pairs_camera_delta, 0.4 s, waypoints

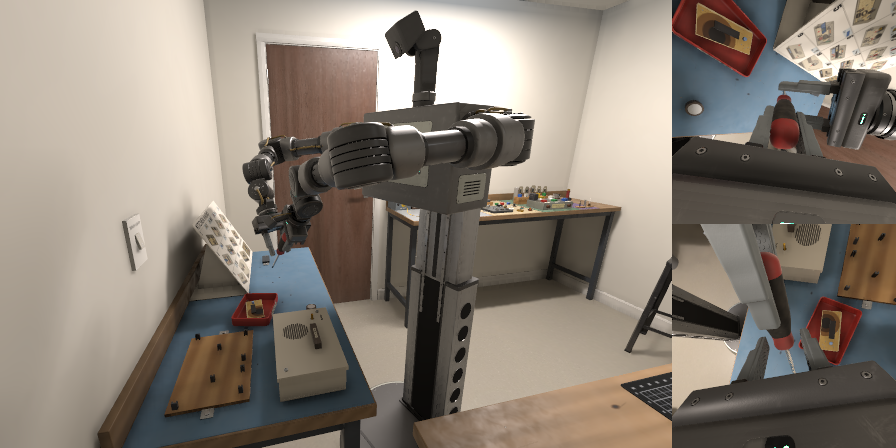R -181 85 966, 34 92 -21, -80 17 -58, 44. L -158 57 927, -39 58 72, -28 -81 51, 29. Base. Camera 518, 0 -96 -27

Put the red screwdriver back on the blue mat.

R: position x=+2 y=+2 z=-1 rotation rx=-0.5 ry=+0.2 rz=+0.0 | L: position x=+1 y=+0 z=+0 rotation rx=+0.1 ry=+0.1 rz=+0.2 grip=-28 | base forward=+0 left=+0 turn_left=+0.0
